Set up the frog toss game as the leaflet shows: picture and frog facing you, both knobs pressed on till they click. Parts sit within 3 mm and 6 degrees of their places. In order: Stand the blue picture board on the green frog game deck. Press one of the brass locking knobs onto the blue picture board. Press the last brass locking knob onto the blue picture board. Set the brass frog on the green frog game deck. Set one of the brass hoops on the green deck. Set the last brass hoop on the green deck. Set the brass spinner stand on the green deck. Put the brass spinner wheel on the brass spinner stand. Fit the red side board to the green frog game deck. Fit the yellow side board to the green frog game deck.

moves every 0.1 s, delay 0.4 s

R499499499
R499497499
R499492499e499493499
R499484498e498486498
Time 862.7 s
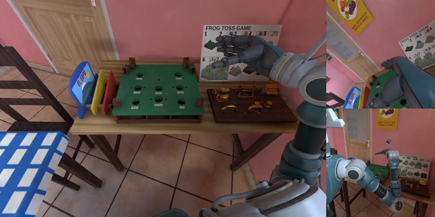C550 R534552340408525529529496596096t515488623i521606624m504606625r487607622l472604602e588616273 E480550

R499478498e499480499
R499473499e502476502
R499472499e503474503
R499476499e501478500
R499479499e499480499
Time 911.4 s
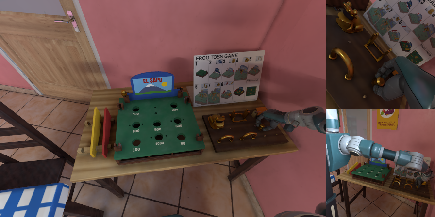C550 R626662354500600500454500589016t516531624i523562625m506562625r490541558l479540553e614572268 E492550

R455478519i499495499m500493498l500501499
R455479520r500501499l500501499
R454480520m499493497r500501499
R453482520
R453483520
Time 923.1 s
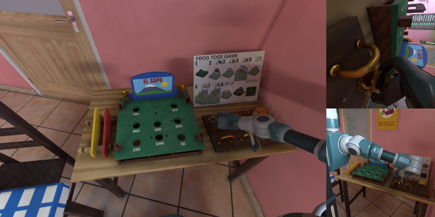C550 R570659360501567574400506496052t515513624i524580625m506580625r490540566l478539560e615576264 E492550

Rt500504500m500501500
Rt500504500m500501500
Rt500501500i500499500m500498500
Rt501506499i499496500m500493499r500500499l500501499
Rt501507499i499495500r500500498l501501498
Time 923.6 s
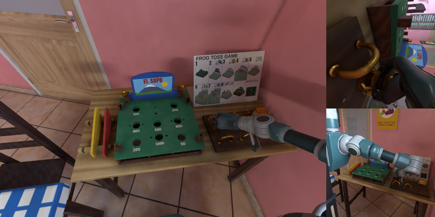C550 R570659360501567574400506496042t515519624i524578625m506574626r490540566l478539560e615576264 E492550

R499500499t501508498m500493498r500500497l501500497
Rt501509498i500496499m500492498r500500497l500500497
Rt501511498i500495499
Rt501512498m500491497r500501498l500501498
Rt501513498i500495500r500501498
Rt502514497i500494499m500490497
Rt502515497m500489497r500501498l500500499
hold
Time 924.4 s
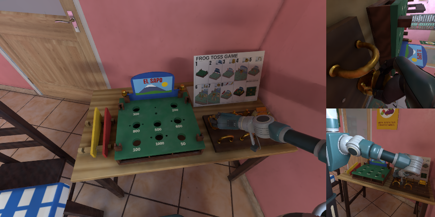C550 R570659360501567575400506496038t515522624i523576625m506573626r490541561l478540555e615577264 E492550

Rt502517496i500493499m500488497
hold
Rt502519495i499492499m500487496r500501499l500501499
Rt502520495i499491499
R500498499t503521494m499486495r499501498l500501498
R500490499t503522494i499490498m499485495
R499480499t502520495i500491499m500486496
R497472500t499517496i500492498m500488496r500500499e505488493
R492469499t499520495i499491498m500487496e504489495
R481469498501500500500t499522494i499489498m499486495l501500499
R470470502t499523493r500501499
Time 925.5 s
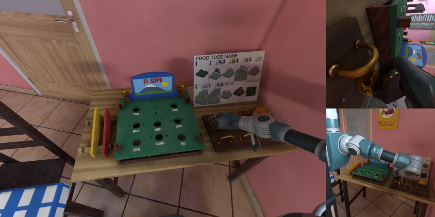C550 R570658360501567574400505496035t517524624i523575625m506572625r490543557l478542552e615576263 E492550

R461473503501500500500
R455474504502500500500t498523493
R455478503
R457483503502500501500
R456486502
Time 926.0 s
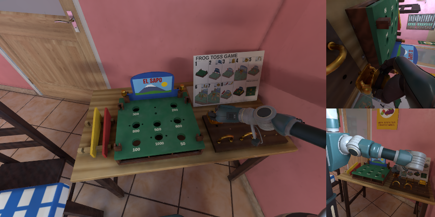C550 R563644361501566575400506496035t517524624i524575625m506572626r490543556l478542551e617569262 E492550

R453488502
R451489503502500500500
R449491503
R448493503502500500500
R448494503503500501500
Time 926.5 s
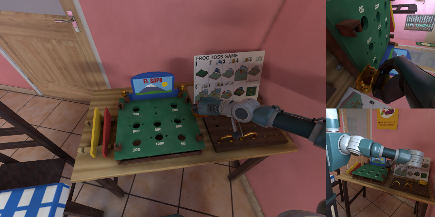C550 R540634363500564576400505496034t517524624i524575625m506572626r490543556l478542551e614570271 E492550

R448494504
R448494504502500500500e468522527
R449494503502499500500t498522494m500486495
R453498502502499500500
R464504502
